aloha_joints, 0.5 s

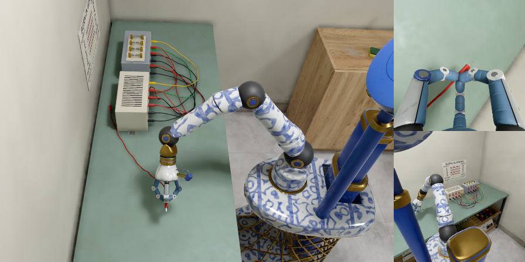R joints 11 37 21 95 29 52 -47, 544 182 115, -4 58 -81, 83 46 30, 2, tips 0 -10 133, 7 3 129, -8 6 133. Torso joints 487. Base. Camera 479 923 1397, -2 -65 -76, -100 -6 7
[0.199, 0.647, 0.375, 1.657, 0.515, 0.914, -0.818, 0.02, 0.000, -0.010, 0.133, 0.007, 0.003, 0.129, -0.008, 0.006, 0.133, 0.487, 0.000, 0.000, 0.000]

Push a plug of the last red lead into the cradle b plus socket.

[0.378, 0.267, 0.447, 2.006, 0.755, 0.924, -0.832, 0.00, 0.000, -0.004, 0.129, 0.003, 0.002, 0.128, 0.000, 0.000, 0.127, 0.487, 0.000, 0.000, 0.000]
